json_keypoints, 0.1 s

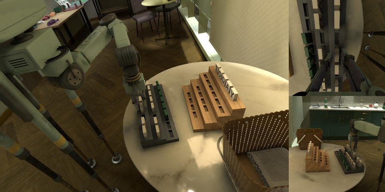R 509 -56 851, -1 0 -100, -100 -5 1, 24. Base. Camera 596 -577 1346, -9 75 -65, 98 -6 -19
{"arm": {"points": [509.7, -56.1, 971.0, 531.2, -54.6, 850.8, 487.0, -56.9, 851.1]}, "base": [0.0, 0.0, 0.000]}

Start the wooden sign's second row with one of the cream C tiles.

{"arm": {"points": [509.4, -56.1, 962.0, 531.2, -54.6, 841.9, 487.0, -56.9, 842.0]}, "base": [-0.1, 0.0, 0.000]}
